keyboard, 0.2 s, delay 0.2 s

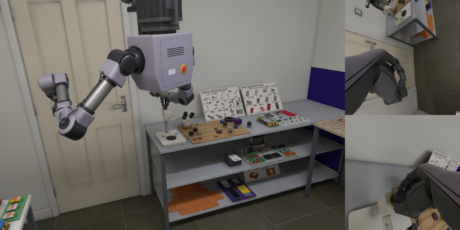R -90 604 1974, -1 100 0, 42 0 91, 28, tips 15 24 124, 22 68 125, 5 68 125, -12 43 56, -28 40 51. L -633 427 1283, -43 90 2, -53 -23 -81, 0, tips 15 -40 108, 21 -51 109, 5 -44 68, -12 -41 61, -27 -38 55. Base. Camera 1639, -2 33 94, 100 5 0

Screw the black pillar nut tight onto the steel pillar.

R> d1 r1 e19 x15
